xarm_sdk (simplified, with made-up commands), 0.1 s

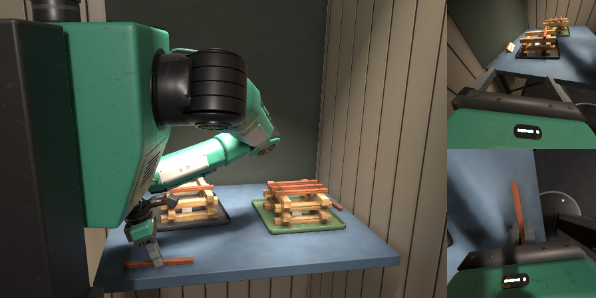R 252 -86 16, 6 -29 -95, -98 -21 0, 12. L 446 244 112, 57 -79 -24, -81 -49 -30, 110. Base. Camera -540 -314 510, 96 8 -25, 8 -100 0
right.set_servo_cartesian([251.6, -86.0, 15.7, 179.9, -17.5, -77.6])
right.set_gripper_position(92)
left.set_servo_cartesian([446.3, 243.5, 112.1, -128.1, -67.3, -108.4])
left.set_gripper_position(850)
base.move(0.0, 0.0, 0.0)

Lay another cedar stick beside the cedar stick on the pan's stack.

right.set_servo_cartesian([256.2, -87.1, 36.2, 180.0, -17.0, -77.1])
right.set_gripper_position(0)
left.set_servo_cartesian([446.1, 243.5, 112.5, -128.0, -67.2, -108.5])
base.move(0.1, 0.1, 0.0)
